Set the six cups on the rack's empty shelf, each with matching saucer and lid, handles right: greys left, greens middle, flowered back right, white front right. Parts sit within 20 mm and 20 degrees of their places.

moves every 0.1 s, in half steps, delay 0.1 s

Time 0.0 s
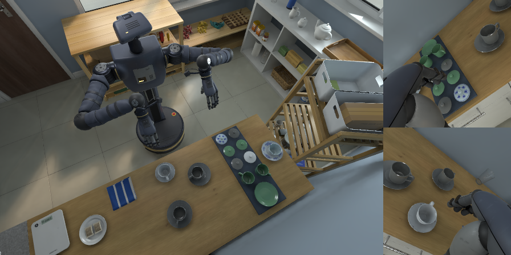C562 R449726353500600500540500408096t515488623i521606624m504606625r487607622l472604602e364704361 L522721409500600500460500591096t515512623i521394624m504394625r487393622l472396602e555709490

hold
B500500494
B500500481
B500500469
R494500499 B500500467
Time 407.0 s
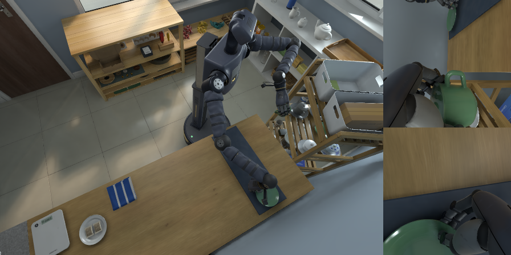C562 R604792291551585485419553524001t515544623i524559625m506560624r490540565l479539558e545739349 L653755417557578474532509594065t515491625i521410627m504411625r487411622l472410609e673713522

Rt502517492r500500497l501500497
Rr500500497
Ri498489496r500500497l500500498
Rr500500497l500500498
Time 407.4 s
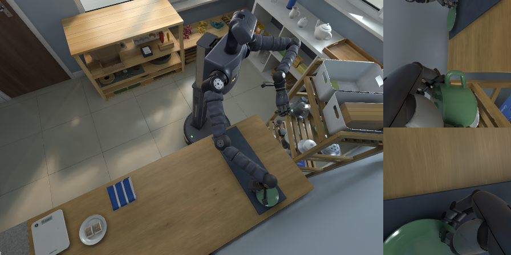C562 R604792291551585485419553524000t515545622i523558625m507560624r490540561l479539555e545739349 L653755417557578474532509594065t515491625i521410627m504411625r487411622l472410609e673713522

R500500500501500502500l500500498
Rr500501497l500501498
hold
R498498501499500498500 L500494500
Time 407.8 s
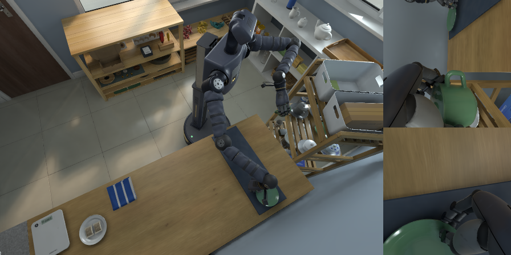C562 R604792291551585486418553524000t515545622i523558625m507560624r490541558l479540553e546739349 L653755417557578474532509594065t515491625i521410627m504411625r487411622l472410609e673713522

R498490501499500494500t503515493m499492496r499501499l500501499 L504476500500504500500
R497480502497500488500 L511450498500506500500
R497468502494500478500e451516500 L516422499500510500500
R495460503489500471500m500493497r500501499l500501499 L519402507500516500500
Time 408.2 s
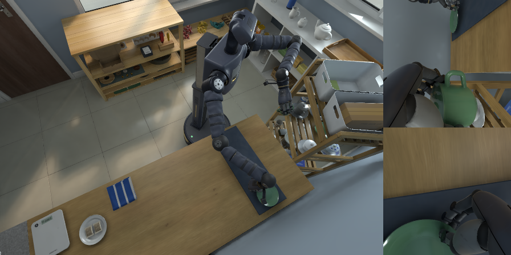C562 R604788291559579483424561522000t515545622i523557625m506558623r490542557l478541552e539741348 L655745416555578471537508593065t515491625i521410627m504411625r487411622l472410609e673706524

R495456503489500467500 L515400524500520500500
R495456503491500466500t503517493i499491497m500495499r500501499 L509414544500524500500
R495458503490500464500 L503454562500528500500
R498460504490498464500 L496496569500528500500
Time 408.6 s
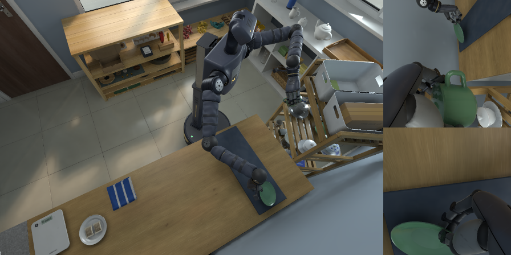C562 R604779291575563478440578518000t515543623i523556624m506558623r490542556l478542551e527743349 L657728422550578463550508586065t515491625i521410627m504411625r487411622l472410609e671697534

R505464511492496468500 L489520561500522500500e480514571
R514472522492494472500 L484526546500514500500
R528488546496488479500 L488518522
R544502567500480488500t503519491i499493497 L494506506
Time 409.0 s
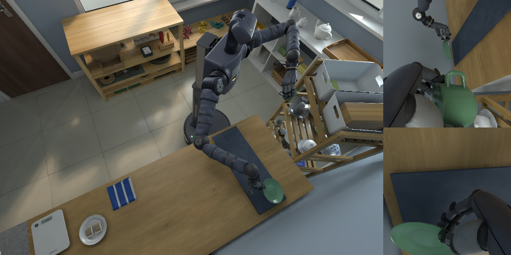C562 R608772297588542479460591510000t515543623i523556624m506558624r490543556l478542551e514745352 L654732434545578456562509578065t515491625i521410627m504411625r487411622l472410609e667700550

R554510579500476493500e510528513
R557512585500476493500
R554512587500478493500
R551510586500480493500 L499498503
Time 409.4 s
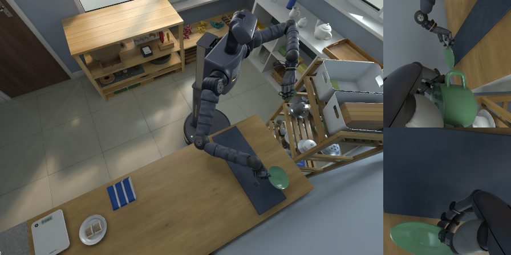C562 R619774313592538493463593504000t515543623i524556624m506558624r490543556l478542551e516749353 L654732434544578456562508578065t515491625i521410627m504411625r487411622l472410609e667700550

R551512586500480493500
R552514588500480493500
R552514588499482494500
R551514586500482496500e534530517
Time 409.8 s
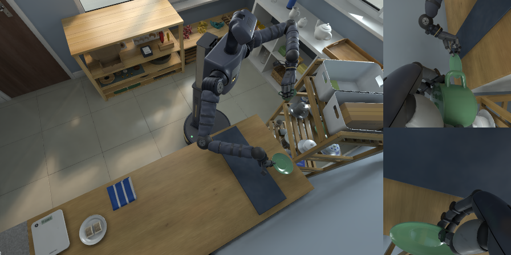C562 R632777336594533508467594498000t515543623i524556624m506558624r490543556l478542551e522756357 L654732434544578456562508578065t515491625i521410627m504411625r487411622l472410609e667700550

R549512587501484494500e538532519
R550514589501486494500e537530522
R549516587500486496500e540528522
R549518587500488496500 Li499502501m501514499
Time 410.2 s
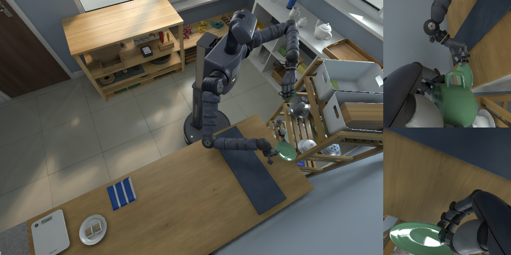C562 R642780353594530518470595495000t515543623i524556624m506558624r490543556l478542551e528761360 L654732434545578456562508578065t515491625i521410627m504411625r487411622l472410609e667700550

R551518586501490497500
R551518586501492497500
R550520584501494497500
R547520579t504519491
